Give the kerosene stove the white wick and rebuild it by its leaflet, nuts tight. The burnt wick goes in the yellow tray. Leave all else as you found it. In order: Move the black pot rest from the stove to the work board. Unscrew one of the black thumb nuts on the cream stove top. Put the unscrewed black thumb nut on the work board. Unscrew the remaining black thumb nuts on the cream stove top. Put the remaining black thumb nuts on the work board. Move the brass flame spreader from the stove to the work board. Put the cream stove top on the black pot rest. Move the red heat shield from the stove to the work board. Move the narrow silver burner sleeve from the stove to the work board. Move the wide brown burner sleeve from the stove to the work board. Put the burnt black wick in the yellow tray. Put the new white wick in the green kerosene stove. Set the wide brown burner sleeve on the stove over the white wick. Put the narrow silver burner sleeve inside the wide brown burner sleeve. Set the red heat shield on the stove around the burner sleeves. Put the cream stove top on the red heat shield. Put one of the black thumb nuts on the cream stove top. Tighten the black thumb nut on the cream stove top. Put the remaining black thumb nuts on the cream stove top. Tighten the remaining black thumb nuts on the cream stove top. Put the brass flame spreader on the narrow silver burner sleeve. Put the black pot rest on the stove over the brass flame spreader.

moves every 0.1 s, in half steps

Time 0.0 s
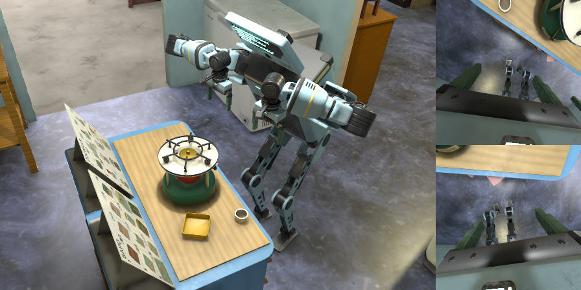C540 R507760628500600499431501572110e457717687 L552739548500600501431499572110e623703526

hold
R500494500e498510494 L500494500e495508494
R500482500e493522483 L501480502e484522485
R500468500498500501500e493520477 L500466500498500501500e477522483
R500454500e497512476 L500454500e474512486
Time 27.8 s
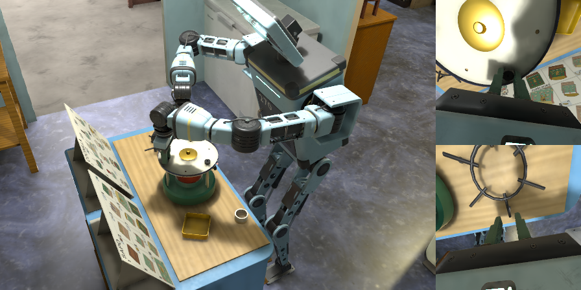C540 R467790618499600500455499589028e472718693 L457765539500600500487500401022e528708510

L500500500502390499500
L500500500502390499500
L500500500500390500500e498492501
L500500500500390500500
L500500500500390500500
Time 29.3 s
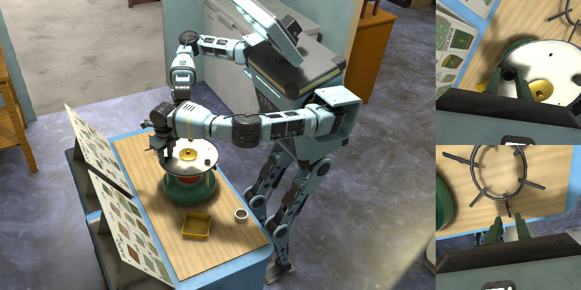C540 R467790618499600500455499589028e472718693 L457764539500600501564500577031e528704511

L500500500500546500500
L500500500500588500500
L500500500500606500500
L500500500500608500500
L500500500500610500500
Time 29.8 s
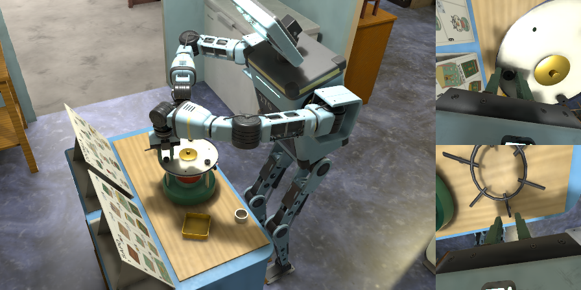C540 R467790618499600500455499589028e472718693 L457764538500600500598500522031e528706511

L500500500500610500500
L500500500501610502500
L500500500501610502500
L500500500500610500500
L500500500500610500500
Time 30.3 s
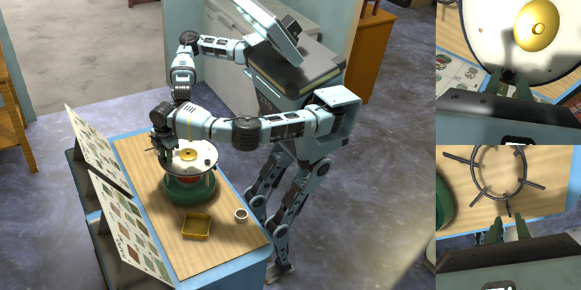C540 R467790618499600500455499589028e472718693 L457764538500600500560500420031e528707511

L500502500501610502500
L500502500501610502500
L500500500500610500500
L500498500500608500500
L500500500500608500500
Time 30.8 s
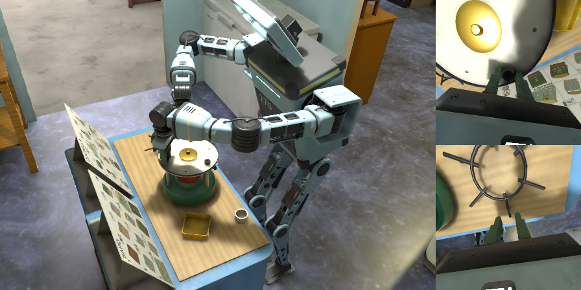C540 R467790618499600500455499589028e472718693 L457764539500600500462501408031e528708511

L500500500501610502500
L500500500501610502500
L500500500500610500500
L500500500500610500500
L498500501501610502500
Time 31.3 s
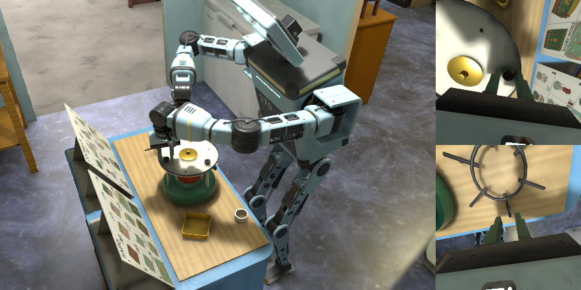C540 R467790618499600500455499589028e472718693 L457764539500600500403500476031e528709510

L500500500501610502500
L500500500500610500500
L500500500500610500500
L500500500500610500500
L500500500500608500500
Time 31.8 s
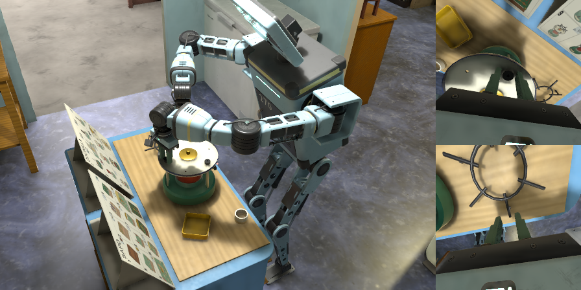C540 R467790618499600500455499589028e472718693 L457764539500600500438500579031e528710510

L500500500500608500500
L500500500500610500500
L500500500500602500500
L500500500500564500500
hold
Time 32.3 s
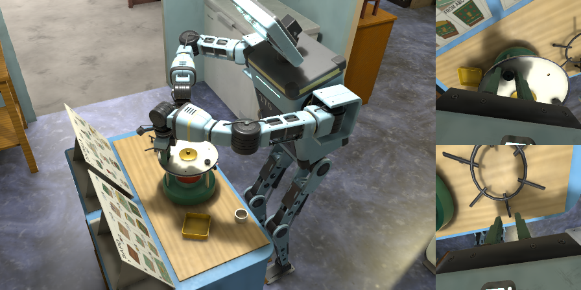C540 R467790618499600500455499589028e472718693 L457764539500600500522500597031e528710511

hold
L500500500500500500469
hold
hold
hold
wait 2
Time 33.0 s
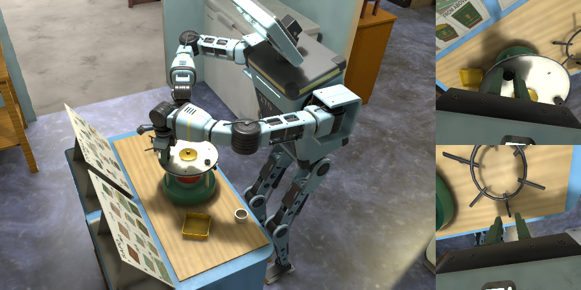C540 R467790618499600500455499589028e472718693 L457764539500600500524500597023e528710511

L500500500500454500500
L500500500500408500500
L500500500500392500500
L500500500500390500500
L500500500500390500500
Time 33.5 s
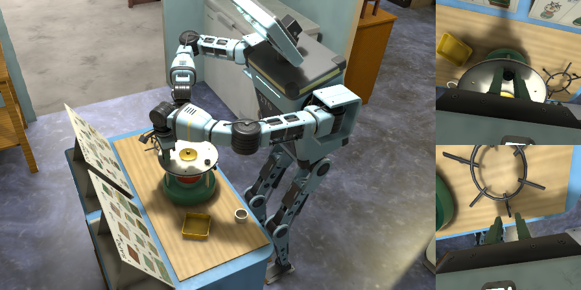C540 R467790618499600500455499589028e472718693 L457764539500600501451500587023e528710510

L500498500499390498500
L500498500499390498500e500490503
L500498500499390498500
L500498500499390498500
L500498500499390498500
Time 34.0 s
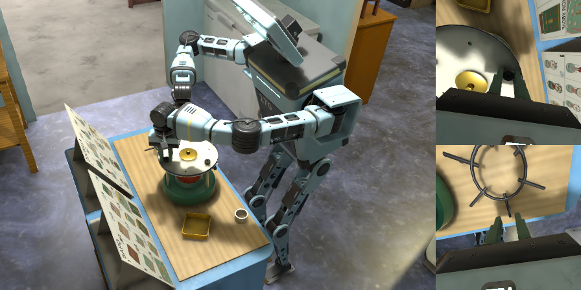C540 R467790618499600500455499589028e472718693 L457764539500600500401500512023e528709510

L500498500500390497500
L500498500500390497500
L500498500500390497500
L500498500500390497500
L500498500502390499500
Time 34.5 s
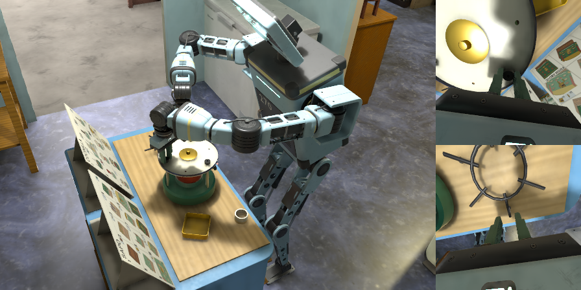C540 R467790618499600500455499589028e472718693 L457764539500600500439500420023e528709510

L500496500500390500500
L500496500500390500500
L500496500500390500500
L500496500500390500500e497488503
L500496500500390500500
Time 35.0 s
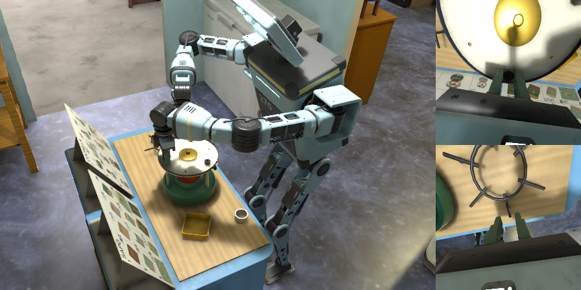C540 R467790618499600500455499589028e472718693 L457764539500600500548500412023e528707510

L500496500500392500500
L500496500500392500500
L500496500502390499500
L500496500502390499500
L500496500499390498500
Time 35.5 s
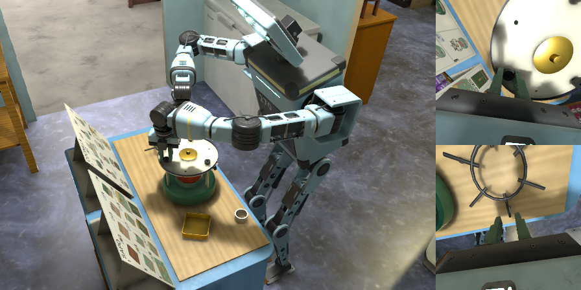C540 R467790618499600500455499589028e472718693 L457764539500600500600500496023e528706510

L500496500499390498500
L500496500502390499500
L500502500502398499500
L502502499499436498500
hold
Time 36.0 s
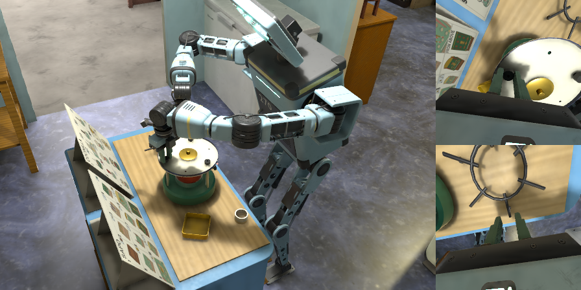C540 R467790618499600500455499589028e472718693 L457764538500600500565500576022e528705511

L500500500500498500500
hold
hold
L501496502
L501494502
hold
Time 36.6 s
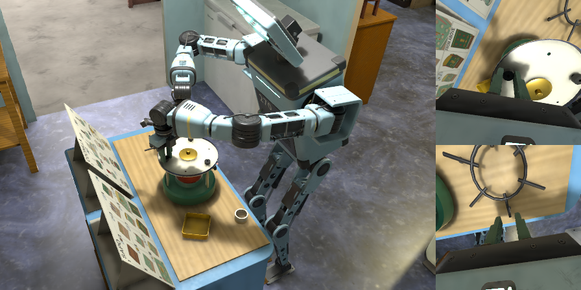C540 R467790618499600500455499589028e472718693 L457763539500600500565500576022e528704511

hold
hold
L499494498
L499490498
L500482500
L501474502
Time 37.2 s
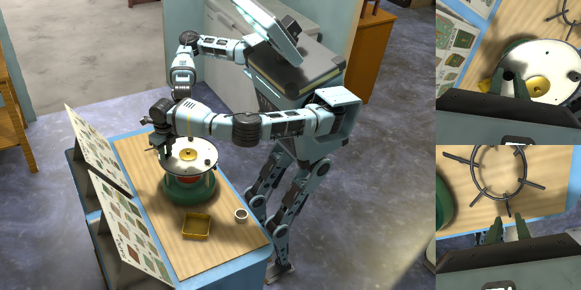C540 R467790618499600500455499589028e472718693 L457761539500600500565500576022e528703511

L500468500
L500466500
L502464499500504500500
L505466493500512500500
L514478480500534500500
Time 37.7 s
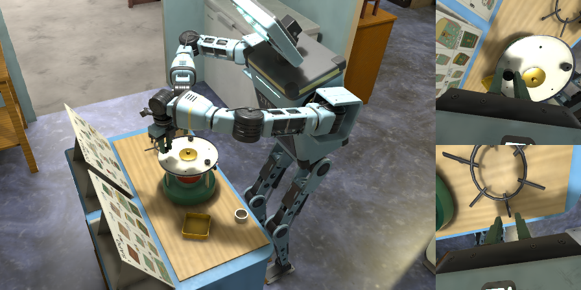C540 R467790618499600500455499589028e472718693 L458751538500600500570500571022e529699511

L525490465500560500500
L534504451500582500500
L541514443500598500500e537502436
L544520440500604500500
L544518440502606499500
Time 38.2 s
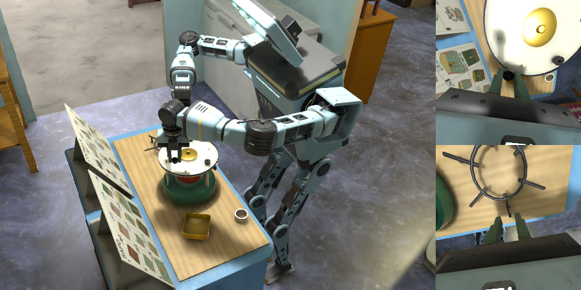C540 R467790618499600500455499589028e472718693 L468753523500600500600500494023e538699496

L544518440502608499500
L544520440500608500500
L543522443500606500500
L542524445500606500500
L540530446500608500500
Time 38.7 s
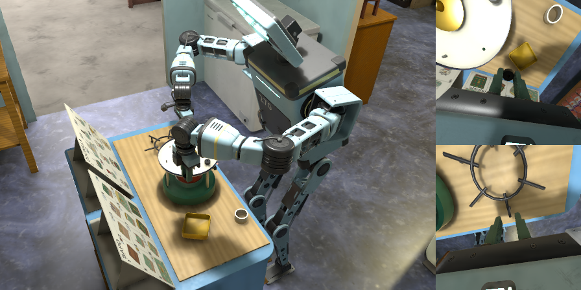C540 R467790618499600500455499589028e472718693 L480760508500600500547500412023e550704481

L537538449500608500500
L536544450500606500500e542518469
L536548453500606500500
L534548454500608500500
L534550454500608500500
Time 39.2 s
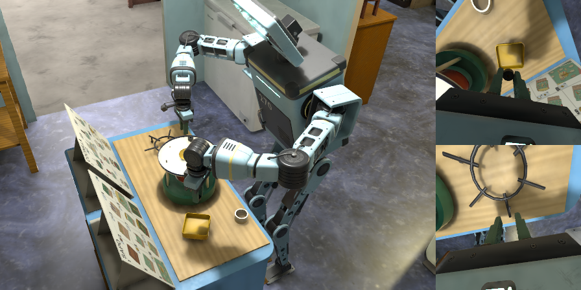C540 R467790618499600500455499589028e472718693 L489771496500600500459500409023e562710472

L533546453500604500500
L533546455500602500500
L534546457500602500500
L534546457500602500500e536514484
L533546455500602500500e533512487
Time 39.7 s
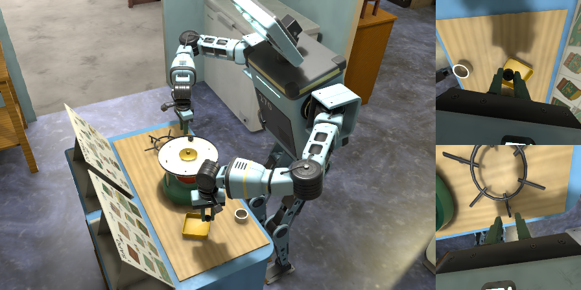C540 R467790618499600500455499589028e472718693 L499785482500600500400500492023e572716467

L533546455500602500500e532514488
L534546457500602500500
L534548457500604500500
L530546458500596500500
L526550463499584498500
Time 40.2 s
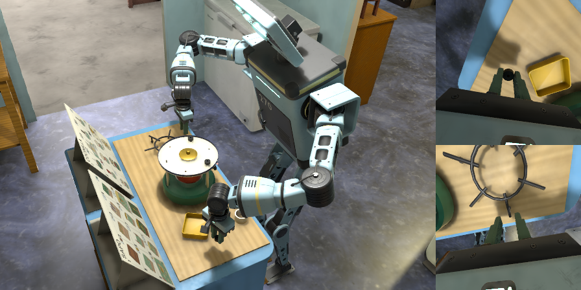C540 R467790618499600500455499589028e472718693 L508798470500600501434500575022e581721464

L520544474500562500500
L511532485500536500500
L505518493500516500500
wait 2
L500500500500500500500
hold
L500502500
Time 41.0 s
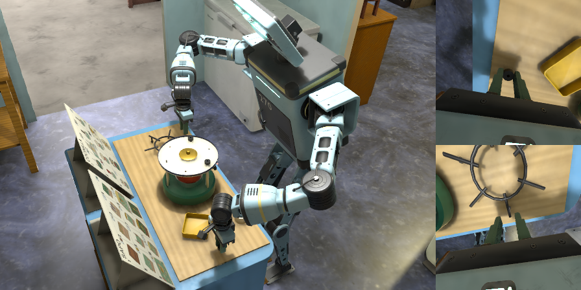C540 R467790618499600500455499589028e472718693 L510804467500600501455500589022e582724464

L500506500
L498512501
L498520501
L501524502
L503518500
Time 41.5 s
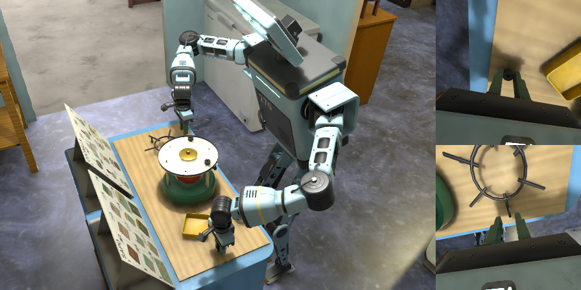C540 R467790618499600500455499589028e472718693 L510808468500600501455500589022e582726465

L500508500
hold
L500504500
hold
hold
L500504500500502500510
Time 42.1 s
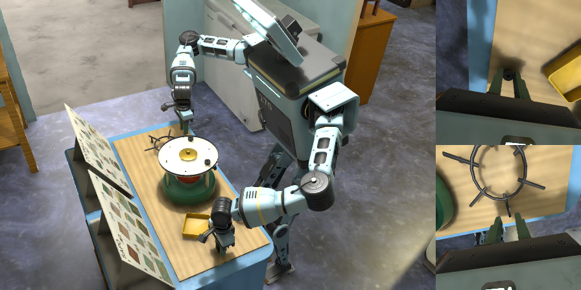C540 R467790618499600500455499589028e472718693 L510809468500600500455500589025e582726465

hold
hold
hold
R500498500500502500505 L500498500
R500492494500506500500 L500492500
R502484487500512500500 L499484498
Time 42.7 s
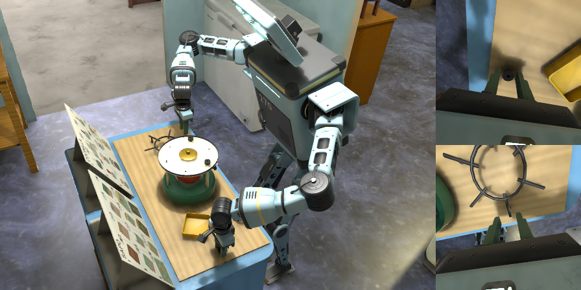C540 R467790617499600500457499590033e472718693 L510809468500600500455500589032e582726465

R506472476500522500500 L500472500
R508460467500530500500 L498458504e506476495
R510454462500536500500 L496446517500508500500e502470496
R508452461500538500500 L493440535500516500500
R508450461500538500500 L489434555500524500500
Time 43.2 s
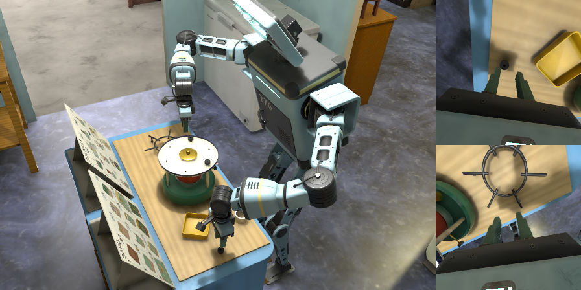C540 R469779608499600500484500599033e469714685 L509797472500600500461500592032e583720464

R508452461500538500500 L487434570500532500500
R508452461500538500500 L484434578500536500500
R510450460500538500500e490472461 L483434581500538500500
R510452460500538500500e491470460 L483432581500538500500
R508452458500538500500e493472458 L483432581500536500500
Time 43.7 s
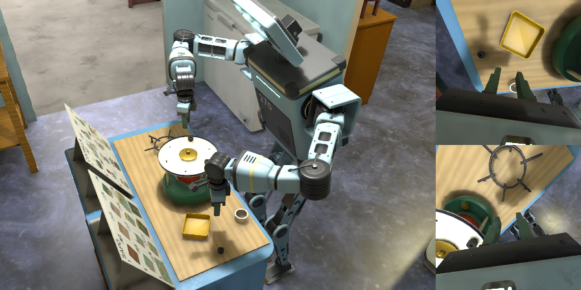C540 R471765597499600500521500598033e466707674 L505778493499600500493500600032e576713465

R509458455499538498500 L483434581502536499500
R512464453499538498500 L482434582502538499500
R512474447500538500500 L483438584500538500500
R512480441500538500500 L484440585500536500500e448464529
R514486440500536500500 L483452590502536499500
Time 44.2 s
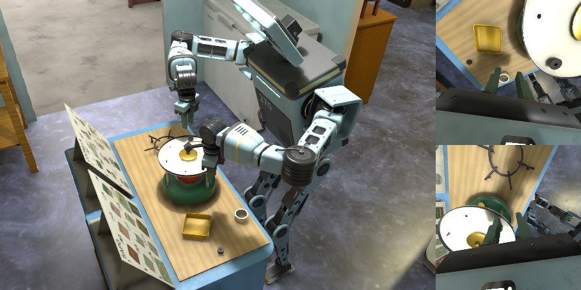C540 R475756583499600500554500584033e465703660 L501761516500600500528500596032e564704472

R514492443500534500500 L483466592500536500500
R510500451498530501500e505486451 L482482585500532500500
R509508465498522501500e504494468 L485500571500526500500
R505512482500512500500 L491510545500516500500
R502516493 L497514521502508499500
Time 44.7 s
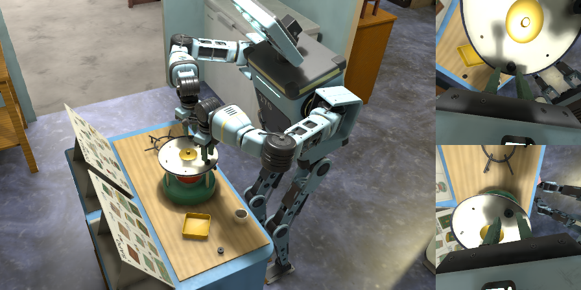C540 R478757572499600500573500569033e465701648 L497757536500600499553500585032e550702481

L498508507
hold
hold
R500500500
hold
R500504500500506500500 L500504500500506500500
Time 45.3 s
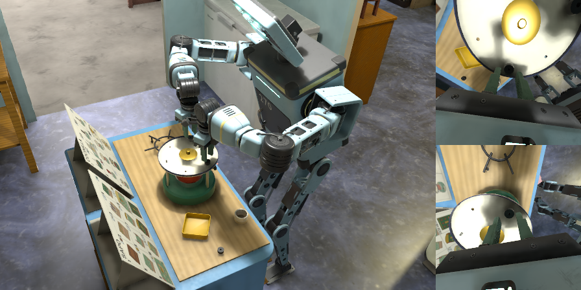C540 R477758572499600500573501568033e465702648 L496758537501600500554499584032e550703482

R501512502500514500500 L501512502501514502500
R500522503500518500500 L501522502500516503500
R500530503500516500500 L501530502498514501500
R500528503 L501528502500510500500
R500518500500504500500 L500518500
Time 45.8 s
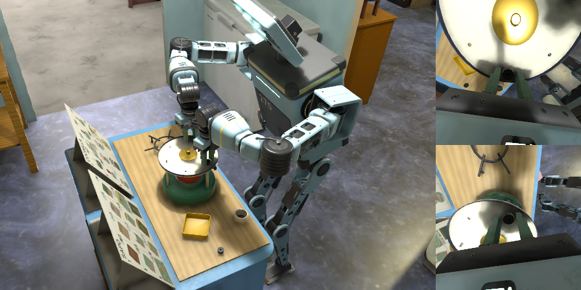C540 R477764572499600500581501559033e465705649 L497764537500600500564500577032e550706481

R500508500 L500508500
hold
hold
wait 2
R500500500500500500467 L500500500500500500468
hold
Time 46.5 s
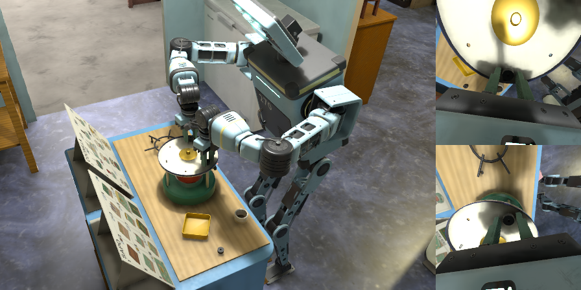C540 R477765572499600500581501558033e465706649 L497765537500600500564500577030e550707481

hold
hold
R499500498498488501500 L500500500500490500500
R499500498498450501500 L500500500500450500500
R499500498500412500500e500500500 L500500500500412500500e498492501
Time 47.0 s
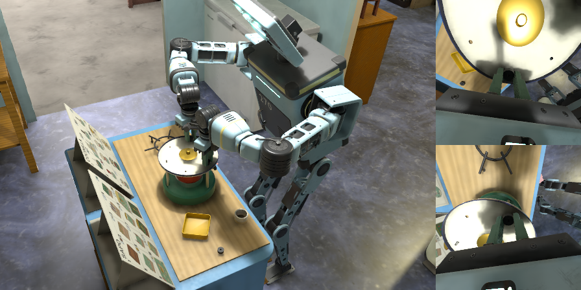C540 R478765572499600500571500571022e465706649 L497765537500600500550500586023e550707481

R499500498500396500500 L500500500502396499500
R500500500500392500500 L500500500502392499500
R500500500500392500500e500502503 L500500500502392499500
R500500500500392500500 L500500500502392499500
R500500500500392500500 L500500500502392499500e501488502
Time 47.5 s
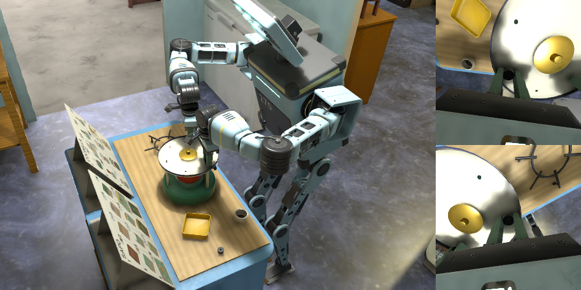C540 R478765572499600500478500597022e464707649 L497765537500600499454500589023e549705482

R500500500500392500500 L500500500503392500500
R500500500500392500500 L500500500501392502500
R500500500500392500500e498500501 L500500500501392502500
R500500500500392500500 L500500500501392502500e502492499
R500500500500394500500 L500500500501394502500
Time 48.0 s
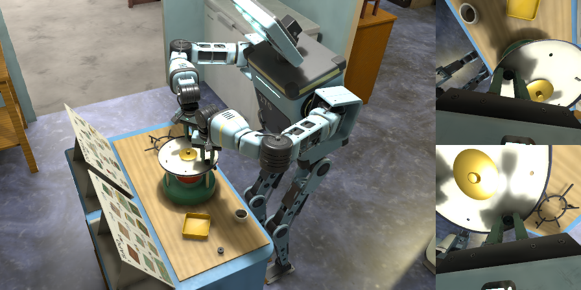C540 R478765572499600500405499532022e464707649 L497765537500600500400500507023e549703482

R500500500500394500500 L502500499501394502500
R498500501500392500500e500502500 L502500499501392502500e503490500
R498500501500392500500 L502500499501392502500
R498500501500392500500 L502500499500392500500
R498500501500392500500e500502500 L502500499500392500500
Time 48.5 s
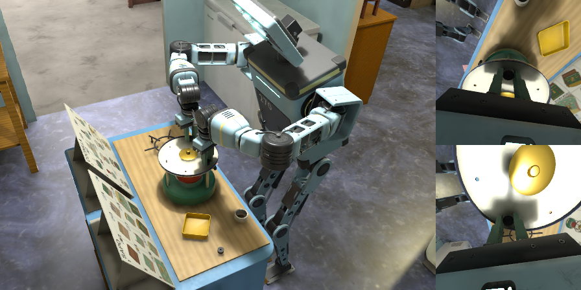C540 R478764572499600500417499444022e464709649 L496765537500600500434500425023e550701482

R498500501500392500500 L503500500500392500500
R497500500500392500500 L503500500500392500500e500486503
R497500500500392500500 L503500500500394500500
R497500500500394500500e500498500 L503500500500394500500
R497500500500394500500 L503500500502392499500
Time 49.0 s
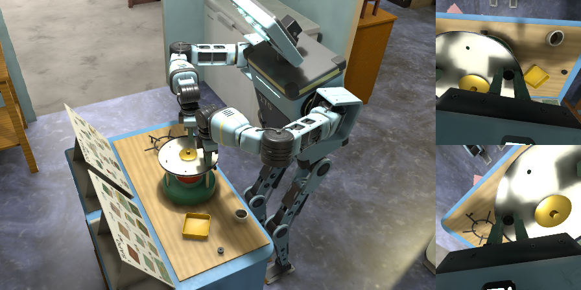C540 R478764572500600500514500401022e464710649 L496765537500600500538500408023e550698483

R497500500500392503500 L503500500502392499500
R497500500498392501500e500500500 L501500502502392499500e501484504
R497500500500392500500 L501500502502392499500
R499500498500392500500 L501500502500394500500
R499500498500394500500 L501500502501394502500
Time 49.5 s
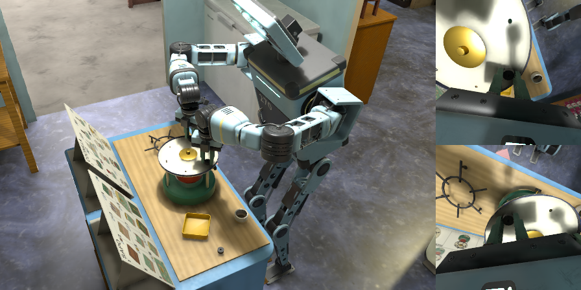C540 R478764572499600500592501460022e464710649 L497765537500600500599500485023e549695484

R499500498498404501510e500498500 L501500502501404502510
R499500498498442501508 L501500502500442500508
R499500498500480500500
L500500500501498502500
R500500500500510500500 L500500500501510502500
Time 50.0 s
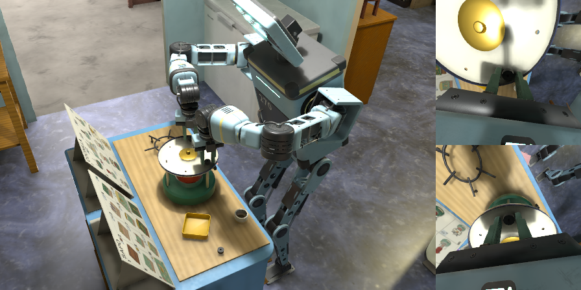C540 R477764572499600500600501506030e464710649 L497765537500600500595500530031e550694484

R501500502500550500500 L500500500500550500500
R501500502500588500500 L500500500500588500500e500508497
R500500500500604500500 L500500500500604500500
R500500497500608500500e500494500 L500500500500606500500
R502500499500608500500 L500500500500608500500
